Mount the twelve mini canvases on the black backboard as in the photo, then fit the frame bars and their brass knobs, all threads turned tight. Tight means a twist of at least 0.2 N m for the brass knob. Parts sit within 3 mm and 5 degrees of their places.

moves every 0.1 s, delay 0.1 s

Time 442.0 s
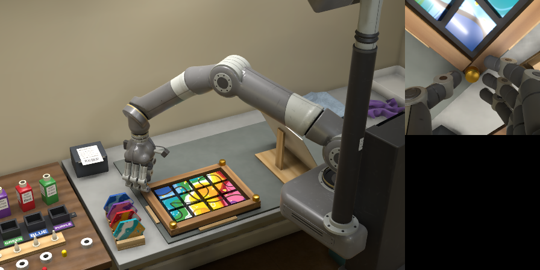C532 R447822698500600500467500406032t500471676i530526678m500526678r470525678e521700657

R495500498500462500500t500501500
R496500498500471500500
R498500497500484500500
R500500499500495500500
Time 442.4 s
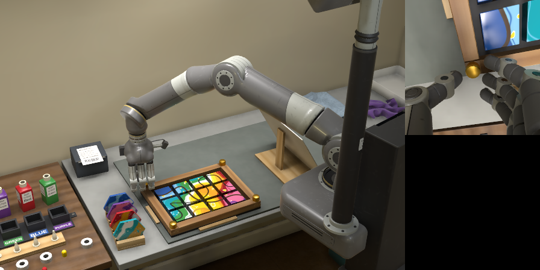C532 R445822698500600500521500402031t500472676i530526678m500526678r470525678e522702661

hold
hold
R500501500t500505500i500496501m500497501r500497501
Rt500506500m500496501r500496501
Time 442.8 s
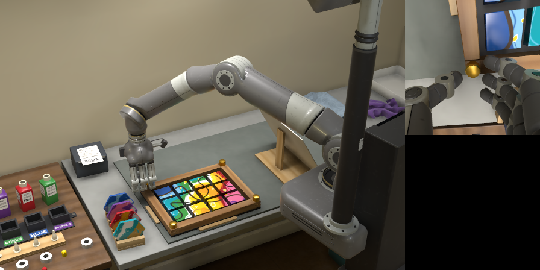C532 R445822697500600500530500405031t500472676i530526678m500526678r470525678e522702661

R500501500i500495500m500496500r500496500
Rt500506500i500494500m500494500r500494500
Rt500505500i500494500m500494500r500494500
R500500500500501500500t500505500i500494500m500495500
